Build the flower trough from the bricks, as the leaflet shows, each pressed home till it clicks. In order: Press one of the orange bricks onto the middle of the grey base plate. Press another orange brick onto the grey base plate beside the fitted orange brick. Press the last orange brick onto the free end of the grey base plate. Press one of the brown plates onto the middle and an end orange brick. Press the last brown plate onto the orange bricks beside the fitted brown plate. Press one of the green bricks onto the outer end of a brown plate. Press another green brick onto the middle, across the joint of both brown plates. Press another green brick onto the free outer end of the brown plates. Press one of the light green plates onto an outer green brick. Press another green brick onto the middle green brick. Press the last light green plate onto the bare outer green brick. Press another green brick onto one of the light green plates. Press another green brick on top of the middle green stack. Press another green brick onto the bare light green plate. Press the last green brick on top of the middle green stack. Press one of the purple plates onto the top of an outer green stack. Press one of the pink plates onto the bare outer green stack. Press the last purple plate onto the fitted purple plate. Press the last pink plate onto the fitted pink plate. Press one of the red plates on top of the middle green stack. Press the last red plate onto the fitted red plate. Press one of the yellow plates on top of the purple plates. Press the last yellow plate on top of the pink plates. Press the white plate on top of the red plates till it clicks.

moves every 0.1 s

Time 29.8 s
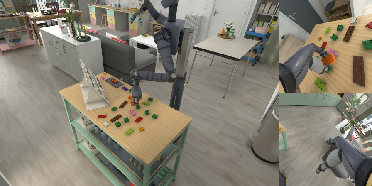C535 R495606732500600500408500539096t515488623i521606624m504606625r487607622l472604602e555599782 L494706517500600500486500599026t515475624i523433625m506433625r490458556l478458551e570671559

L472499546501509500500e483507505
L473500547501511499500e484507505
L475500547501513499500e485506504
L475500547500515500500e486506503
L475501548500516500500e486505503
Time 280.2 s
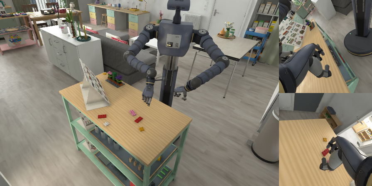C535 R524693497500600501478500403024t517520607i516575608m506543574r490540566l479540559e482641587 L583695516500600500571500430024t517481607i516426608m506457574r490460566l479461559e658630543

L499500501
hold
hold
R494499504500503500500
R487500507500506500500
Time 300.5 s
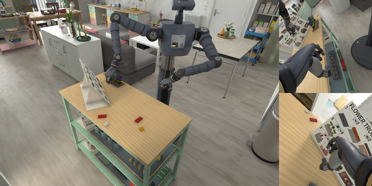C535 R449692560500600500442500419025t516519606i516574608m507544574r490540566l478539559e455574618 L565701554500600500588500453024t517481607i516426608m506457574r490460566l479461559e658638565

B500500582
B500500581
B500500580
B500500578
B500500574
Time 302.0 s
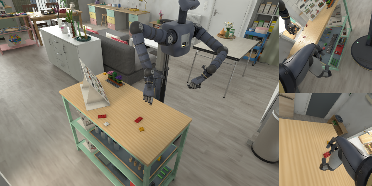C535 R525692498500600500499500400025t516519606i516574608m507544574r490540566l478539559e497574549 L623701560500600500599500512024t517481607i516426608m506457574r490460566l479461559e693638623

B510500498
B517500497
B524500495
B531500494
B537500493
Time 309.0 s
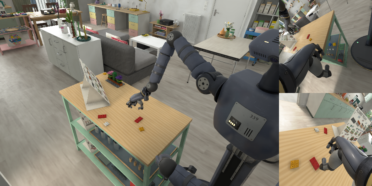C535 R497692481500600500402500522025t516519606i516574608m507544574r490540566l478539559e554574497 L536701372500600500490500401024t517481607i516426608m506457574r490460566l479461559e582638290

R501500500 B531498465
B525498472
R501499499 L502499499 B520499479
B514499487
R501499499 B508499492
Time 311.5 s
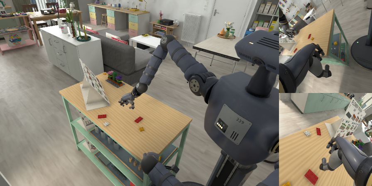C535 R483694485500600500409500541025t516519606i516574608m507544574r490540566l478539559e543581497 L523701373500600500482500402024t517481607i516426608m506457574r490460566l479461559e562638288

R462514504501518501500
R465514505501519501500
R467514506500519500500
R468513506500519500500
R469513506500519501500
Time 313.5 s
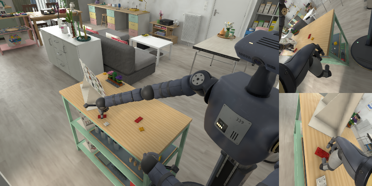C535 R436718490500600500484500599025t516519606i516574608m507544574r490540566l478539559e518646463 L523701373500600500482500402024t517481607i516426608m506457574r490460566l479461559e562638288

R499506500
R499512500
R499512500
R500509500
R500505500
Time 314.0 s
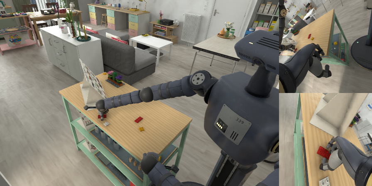C535 R435722491500600500483500599025t516519606i516574608m507544574r490540566l478539559e516647459 L523701373500600500482500402024t517481607i516426608m506457574r490460566l479461559e562638288

R500501500
hold
hold
Rt500504500i500496500
Ri501495500
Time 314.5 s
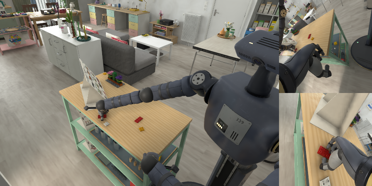C535 R435723491500600500483500599022t516521606i517572608m507544574r490540566l478539559e516647458 L523701373500600500482500402024t517481607i516426608m506457574r490460566l479461559e562638288

R500501500i501495500
Ri501495500
Rt500503500i500495500
Rt501503500i500495500
Rt500500499i500498499
Rt501504498i501495497m500500498r500500498l500500498
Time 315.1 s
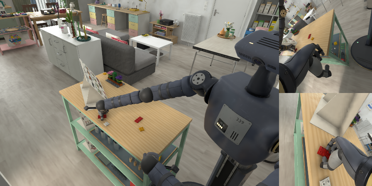C535 R435723491500600500484500599016t517524606i517566608m507544574r490540566l478539559e515647458 L523701373500600500482500402024t517481607i516426608m506457574r490460566l479461559e562638288

Rt501509497i502491496m500500497r500500497
Rt501510497i502490496m500500497r500500497l501501497
Rt501511496i502488495m500500497r500500497
Rm500500497r500500497l501501498
Rm500500497r500500497l500500498
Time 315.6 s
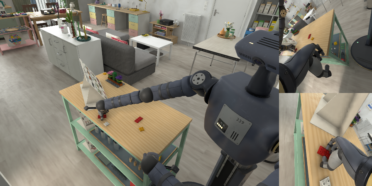C535 R435723490500600500483500599015t517525606i518567608m507544569r490540562l479540556e515647458 L523701373500600500482500402024t517481607i516426608m506457574r490460566l479461559e562638288

Rm500500497r500500497l500500498
hold
Rt500510496m500500497r500501497l500501498
hold
R500500500m500500497l500501498
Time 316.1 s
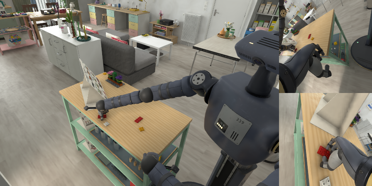C535 R435723490500600500483500599015t517525607i518567608m507544565r490541557l478541552e515647458 L523701373500600500482500402024t517481607i516426608m506457574r490460566l479461559e562638288

R501497500
R501493499m500501498r500501499
R501487495500499501500
R502482489500497500500
R504481480500492500500
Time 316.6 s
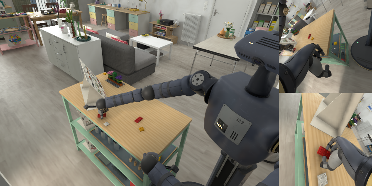C535 R436717487500600500480500598016t517525607i518567608m507545562r490542556l478542551e519647464 L523701373500600500482500402024t517481607i516426608m506457574r490460566l479461559e562638288

R506480473500488500500
R509480470500484500500
R510479469500482500500e516490526
R511480470500481500500
R512481471499481499500
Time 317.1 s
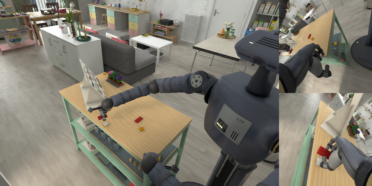C535 R441707473499600501454498589016t517525607i518567608m507545562r490542556l478542551e528644478 L523700373500600500482500402024t517481607i516426608m506457574r490460566l479461559e562638288

R514482473499481499500
R514482475499481500500
R514482477499481500500
R515483478500482499500
R516484479500482499500
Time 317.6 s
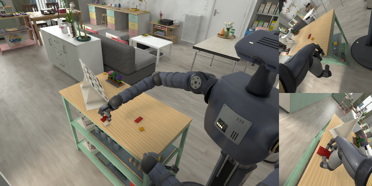C535 R450697458499600501424499565016t517525607i518567608m507545562r490542556l478542551e534635488 L523701373500600500482500402024t517481607i516426608m506457574r490460566l479461559e562638288

R516485480499481500500
R517485480499481500500
R518485480500481500500
R518485480500481500500
R517487480499482499500
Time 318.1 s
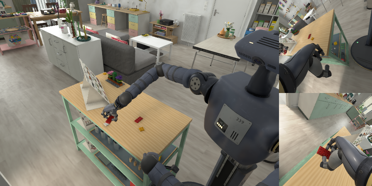C535 R459689448499600500406499534016t517525607i518567608m507545562r490542556l478542551e538623496 L523701373500600500482500402024t517481607i516426608m506457574r490460566l479461559e562638288

R517489480499482499500
R516490481500483500500
R514493484500486500500
R512497487499489500500
R509502490499493499500
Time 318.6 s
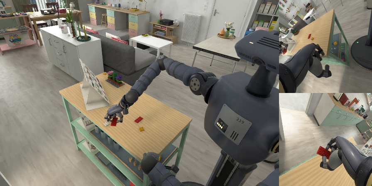C535 R467686439499600500400499509016t517525607i518567608m507545562r490542556l478542551e539613498 L523701373500600500482500402024t517481607i516426608m506457574r490460566l479461559e562638288

R506505493500496499500
R503504495
hold
hold
hold
B500500503
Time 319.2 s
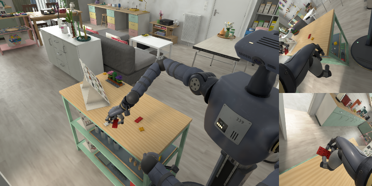C535 R468687437500600500400500506016t517525607i518567608m507545562r490542556l478542551e539614498 L523701373500600500482500402024t517481607i516426608m506457574r490460566l479461559e562638288

B500500512
R500500500 B500500518
B500500515
B498500508
B493500509
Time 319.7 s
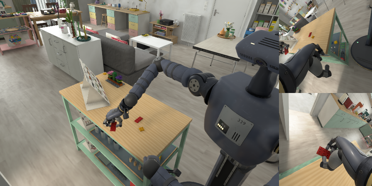C535 R466687431500600500400500502016t517525607i518567608m507545562r490542556l478542551e535614495 L523701368500600500486500401024t517481607i516426608m506457574r490460566l479461559e566638286

B485500516
B477500525
R503498499 B470499533
L503499499 B464499542
Rt499510495r500501499 B458498548
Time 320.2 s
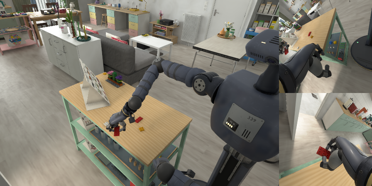C535 R472687422500600500400500493016t517525607i518567608m507545562r490542556l478542551e535614492 L535701366500600500495500400024t517481607i516426608m506457574r490460566l479461559e588638287

B452498555
B446497562
R501499501 L502499501 B441496568
R502499500500499501500 B437496573
B434496575
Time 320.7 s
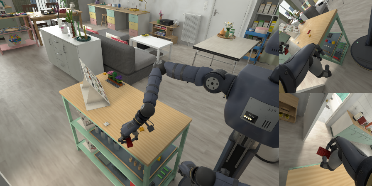C535 R493687401500600500405500467016t516525607i517567608m507545562r490543556l478542551e536614485 L568701362500600500521500402024t517481607i516426608m506457574r490460566l479461559e637638299

B432495578
R499500501 B430495582
B429494582
B429494582
B430494580
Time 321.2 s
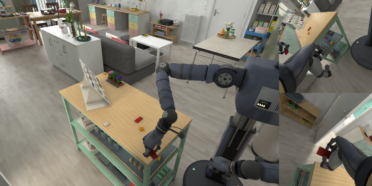C535 R524687384499600500420499440016t516525607i517567608m507545562r490543556l478542551e539614477 L608701370500600500550500413024t517481607i516426608m506457574r490460566l479461559e693638331

B432495577
B434495575
B436495573
B440496569
B445496562
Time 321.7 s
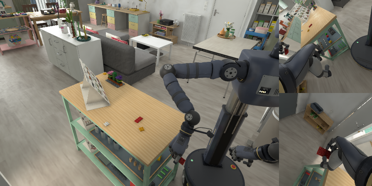C535 R556687378499600500440499420016t516525607i517567608m507545562r490543556l478542551e545615471 L641701389500600500572500431024t517481607i516426608m506457574r490460566l479461559e733638375

L499500499 B450497557
B456497550
R498501500 B462498543
B468498535
L499501499 B475498527
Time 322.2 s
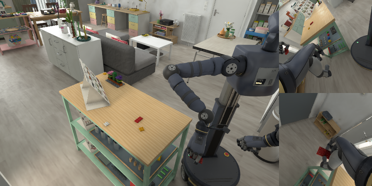C535 R576687379499600499455499411016t516525607i517567608m507545562r490543556l478542551e549614468 L657700404500600500583500444024t517481607i516426608m506457574r490460566l479461559e752638409

B483499518
R499501499500501499500 L499500499 B491499509
B497499506
B500499516
B501499535
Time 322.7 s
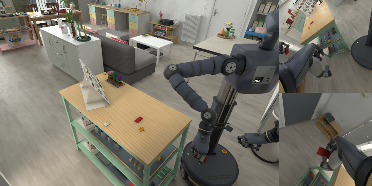C535 R582687379501600499460500408016t516525607i517567608m507545562r490543556l478542551e550613467 L662700409500600500586500449024t517481607i516426608m506457574r490460566l479461559e755638417

R503499499 B501499552
L504500500 B500499561
R503499500500499501500 B500499562
B500499555
R499500501500500500500 B500499541
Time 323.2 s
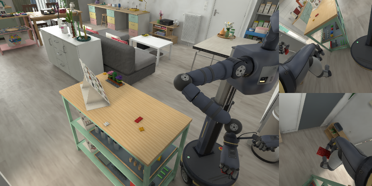C535 R611687361500600499480499402016t516525607i517567608m507545562r490543556l478542551e560614440 L683701406500600500595500468024t517481607i516426608m506457574r490460566l479461559e772638433

B500499523
R498500501 L498500500 B499499507
R497500501 L498500500 B495499503
B487499507
B479499511
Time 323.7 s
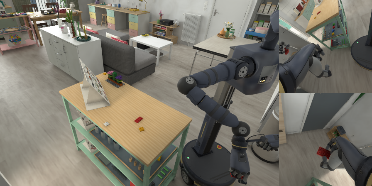C535 R618688358500600500486500401016t516525607i517567608m507545562r490543556l478542551e564613435 L687701408500600500597500474024t517481607i516426608m506457574r490460566l479461559e775638441

B472499512
B465499513
B459499517
R499499501 B453499521
R500499500 B448499526
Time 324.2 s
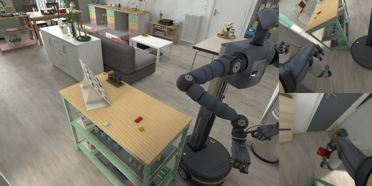C535 R625687371500600500496500400016t516525607i517567608m507545562r490543556l478542551e563613442 L689701427500600500599500483024t517481607i516426608m506457574r490460566l479461559e773638468

R501499501 B443499530
B439499534
L500499502 B435499537
B432499540
R500500500 B430498543
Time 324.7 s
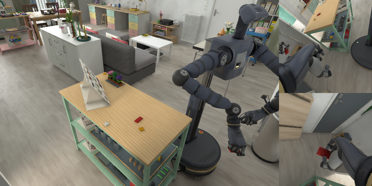C535 R630687395500600500510500401016t516525607i517567608m507545562r490543556l478542551e559614455 L685701459500600500600500498024t517481607i516426608m506457574r490460566l479461559e763638512

B429498545
L500500500 B428498546
B428498546
B429498547
B431498546
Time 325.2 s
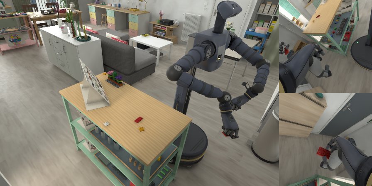C535 R634687422500600499527499404016t516525607i517567608m507545562r490543556l478542551e553614469 L676700495500600500599500515024t517481607i516426608m506457574r490460566l479461559e743638561

B433498545
B436498543
B440498541
B444498538
B449499534
